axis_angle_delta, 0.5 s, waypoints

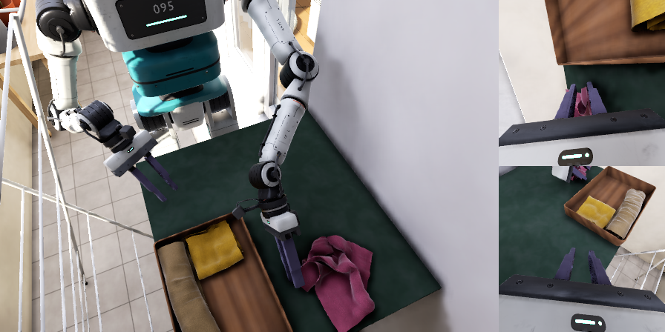R 414 -143 69, 54 35 -77, 50 -87 -5, 33. L 748 81 33, 79 -3 -61, -61 -4 -79, 27. Base. Camera 897 -74 784, -54 19 -82, 38 93 -3

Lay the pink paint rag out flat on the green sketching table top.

right position: 0.0 0.0 0.0
left position: -0.6 -0.1 -0.8; rotation: -0.92 -0.12 -0.37 0.1; gripper: 0.8
base: 0.0 0.0 0.0
